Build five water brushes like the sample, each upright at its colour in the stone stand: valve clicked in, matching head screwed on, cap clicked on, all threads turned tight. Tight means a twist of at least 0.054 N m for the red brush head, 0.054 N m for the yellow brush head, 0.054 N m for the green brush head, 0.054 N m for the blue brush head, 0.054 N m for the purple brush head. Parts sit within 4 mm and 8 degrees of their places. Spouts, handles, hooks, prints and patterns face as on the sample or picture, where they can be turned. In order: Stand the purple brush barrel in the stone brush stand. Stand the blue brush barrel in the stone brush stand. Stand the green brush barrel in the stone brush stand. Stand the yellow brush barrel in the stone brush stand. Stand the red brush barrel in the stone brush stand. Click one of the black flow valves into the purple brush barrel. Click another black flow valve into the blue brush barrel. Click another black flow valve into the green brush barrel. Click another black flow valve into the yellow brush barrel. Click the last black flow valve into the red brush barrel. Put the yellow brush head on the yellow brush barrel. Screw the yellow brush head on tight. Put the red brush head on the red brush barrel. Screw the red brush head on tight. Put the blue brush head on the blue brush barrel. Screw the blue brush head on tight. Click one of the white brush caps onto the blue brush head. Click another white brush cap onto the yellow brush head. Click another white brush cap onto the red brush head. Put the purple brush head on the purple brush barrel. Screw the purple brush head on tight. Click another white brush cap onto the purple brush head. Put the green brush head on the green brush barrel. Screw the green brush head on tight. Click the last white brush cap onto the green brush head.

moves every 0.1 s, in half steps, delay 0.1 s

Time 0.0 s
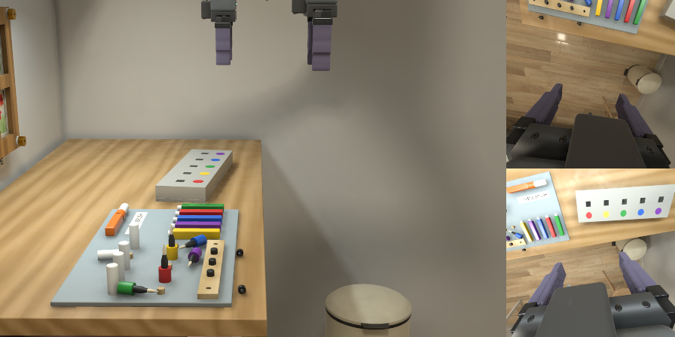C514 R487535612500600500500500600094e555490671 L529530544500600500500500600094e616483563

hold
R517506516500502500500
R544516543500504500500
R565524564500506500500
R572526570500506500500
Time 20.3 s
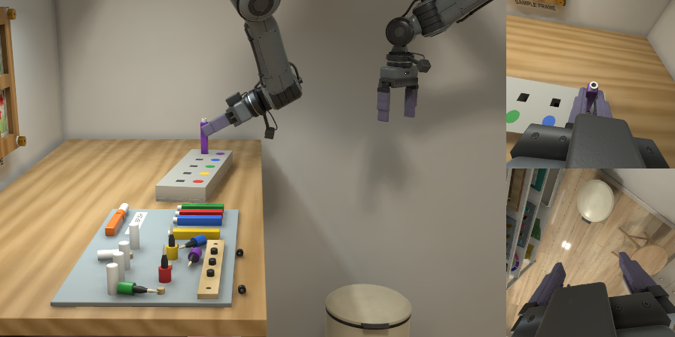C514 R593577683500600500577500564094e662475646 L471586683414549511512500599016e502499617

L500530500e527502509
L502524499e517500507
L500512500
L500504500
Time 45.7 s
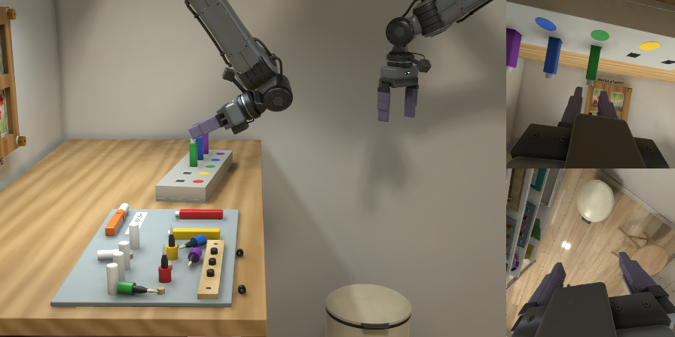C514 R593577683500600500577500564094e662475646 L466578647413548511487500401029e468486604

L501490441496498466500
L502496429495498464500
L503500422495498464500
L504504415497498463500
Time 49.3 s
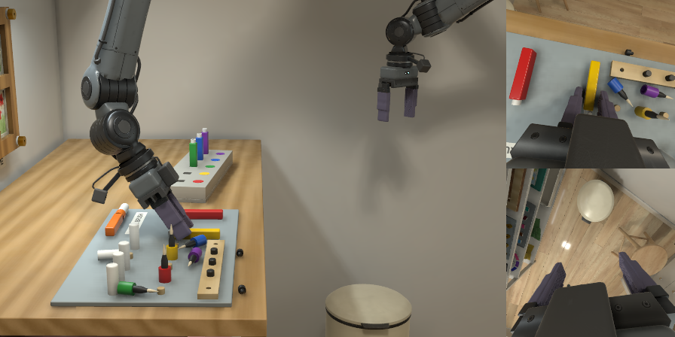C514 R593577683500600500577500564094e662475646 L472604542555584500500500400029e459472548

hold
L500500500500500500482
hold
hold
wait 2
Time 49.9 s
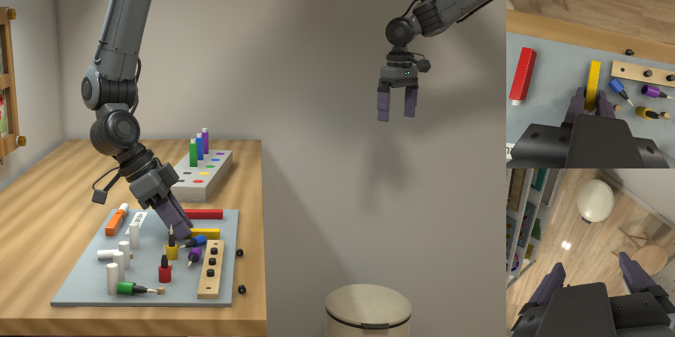C514 R593577683500600500577500564094e662475646 L472604542555584500499500400017e459472548

hold
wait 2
L500484500
L500470500499500503500
L495466507500500513500e483442462
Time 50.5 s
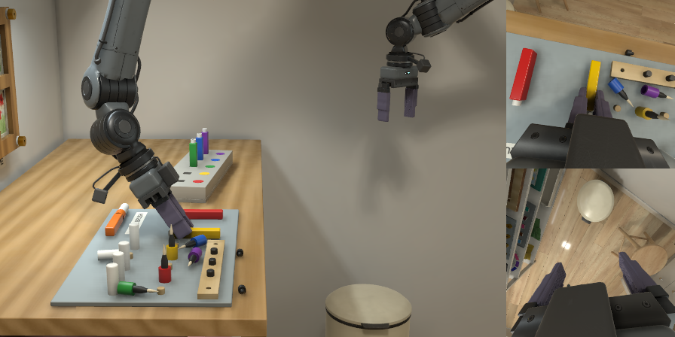C514 R594577683500600500577500564094e662475646 L472603543555584499499500400016e459471547

L496468522501502524500e487434453
L496468540500502531500
L494468555502502535500
L492470567502504535500
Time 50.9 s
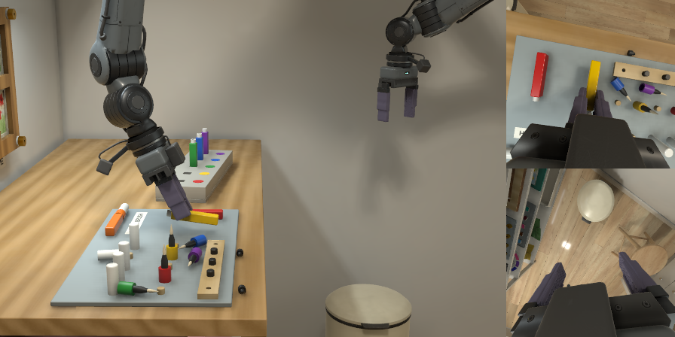C514 R593577683500600500577500564094e662475646 L471596547540592499498499400016e456458538

L493472573502504535500
L492474581502502535500
L495476581500502536500
L494478584500502536500
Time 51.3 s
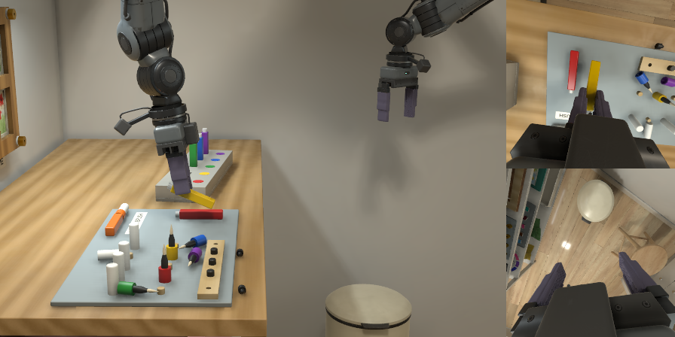C514 R593577683500600500577500564094e662475646 L470590561517598499496500400016e457451533

L493478587502502535500
L493480587503504537500
L495480586503504537500
L496482588502504535500
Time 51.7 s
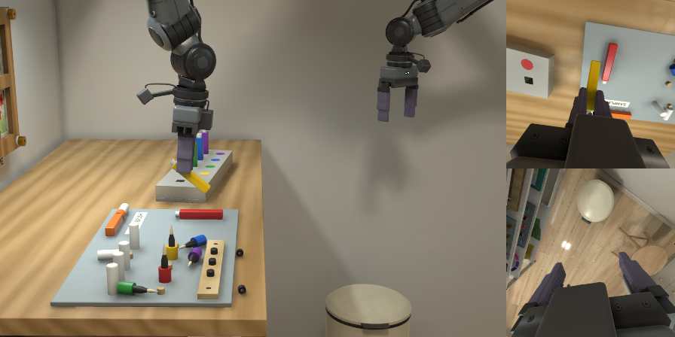C514 R593577683500600500577500564094e662475646 L468584582487599501494500400016e456455536

L494484589502502535500e492546556
L494486589503502537500
L493486587503504537500
L493490582503504537500
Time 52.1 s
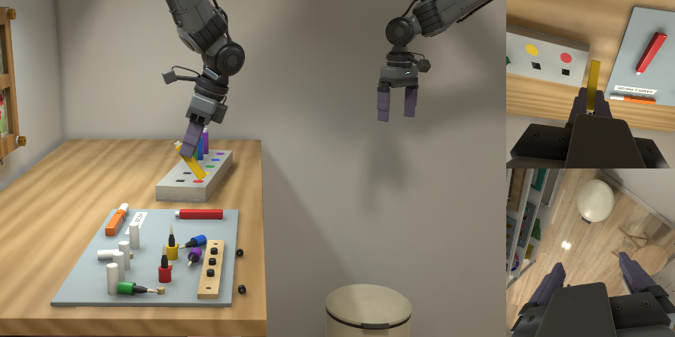C514 R593577683500600500577500564094e662475646 L467581599464593503492500400016e454464547

L492492581503502537500
L493494578503502537500
L494498573505504536500
L494506564504504534500
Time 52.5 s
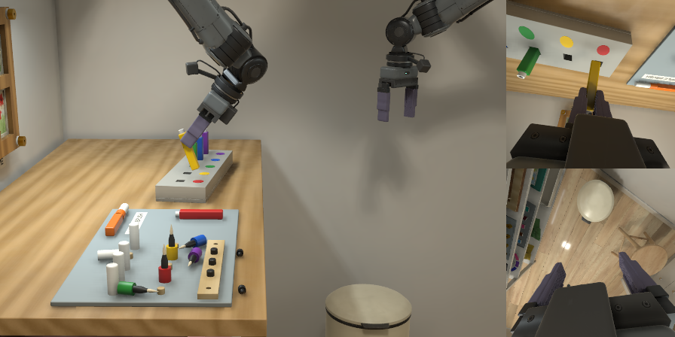C514 R593577683500600500577500564094e662475646 L466579617440580506490500400016e452474572

L496510554504502534500
L499516537504502529500
L499518521502502521500
L498512505501500511500
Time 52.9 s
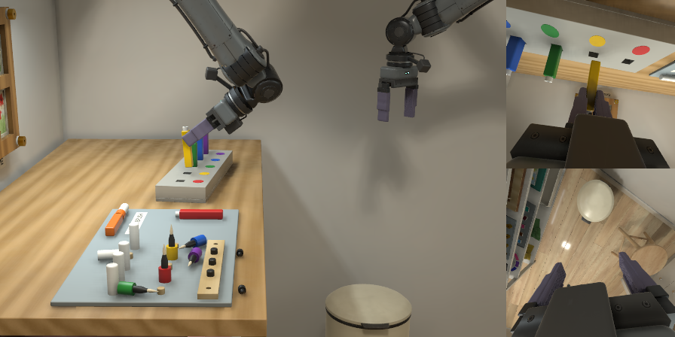C514 R593577683500600500577500564094e662475646 L465580630422561510488500401016e459481594

L500504500
hold
hold
L501504502
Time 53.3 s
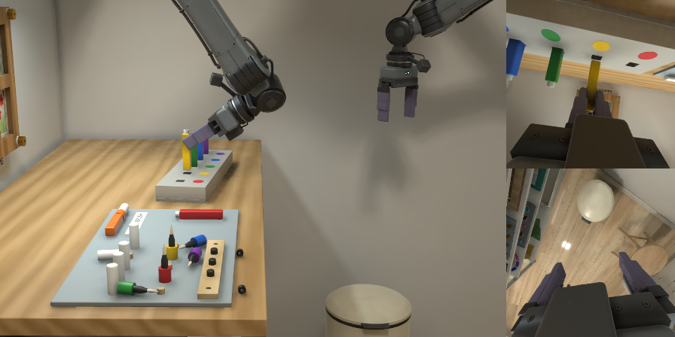C514 R593577683500600500577500564094e662475646 L464582632417555511487500401016e461483597

L501510502499502503500
L500514500
L502518499500500500500
L500526500
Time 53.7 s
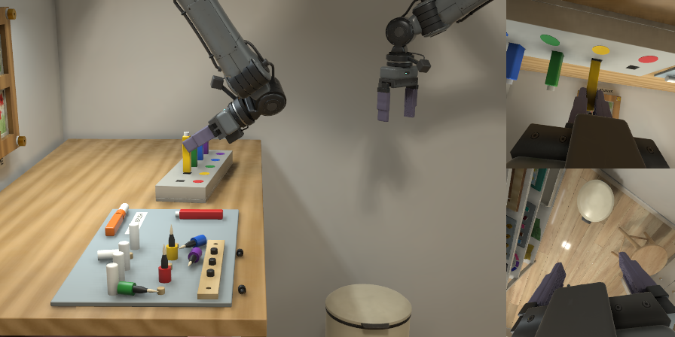C514 R593577683500600500577500564094e662475646 L464584632417554511487500401016e463484597

L500530500
L502526499
L500520500
L500510500
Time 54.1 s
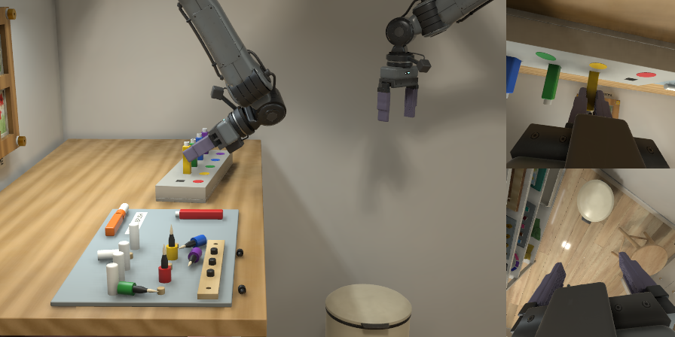C514 R593577683500600500577500564094e662475646 L464590632417555511487500401016e466487597

hold
hold
L500500500500500500513
hold
hold
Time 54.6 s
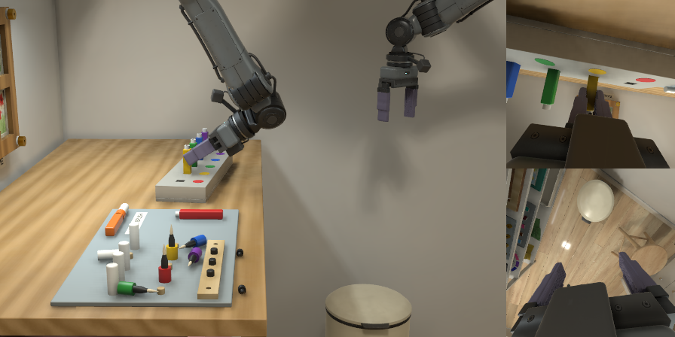C514 R593577683500600500577500564094e662475646 L465591632417555511487500401016e467488597

hold
hold
hold
L500496500
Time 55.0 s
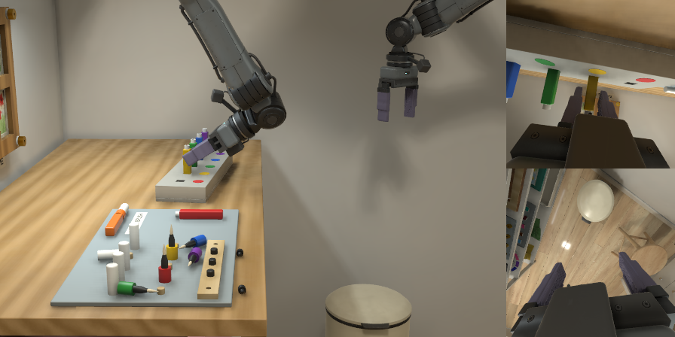C514 R593577683500600500577500564094e662475646 L465591632417555511487500401029e467488597

L500478500
L498456501
L498446501
L498448496499500498500
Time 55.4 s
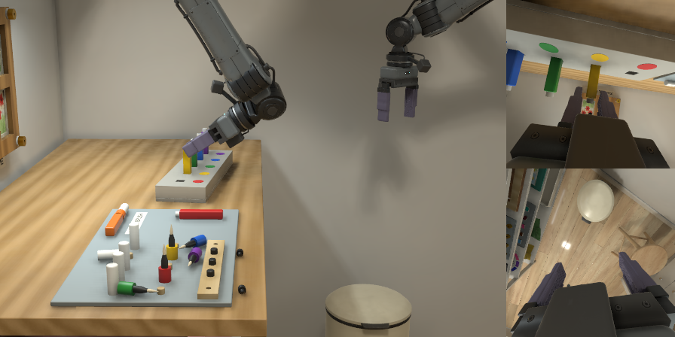C514 R593577683500600500577500564094e662475646 L465585632417555511487500401029e464485597

L502466486497498486500
L503484476496496471500
L504494460495496464500
L506500450496498462500
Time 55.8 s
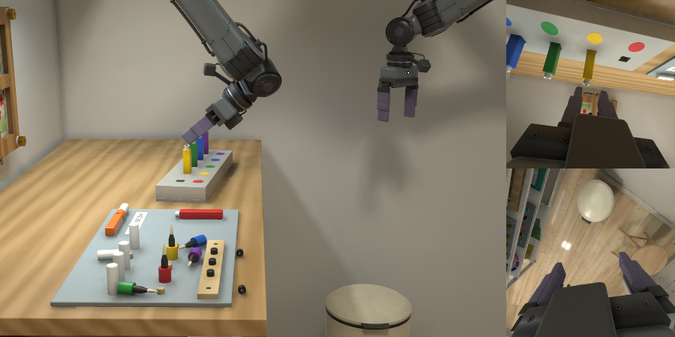C514 R593577683500600500577500564094e662475646 L465578628426567508489500401029e456478589

L508506442496498462500
L507508436497496463500
L507512431499496462500
L506512432499498462500
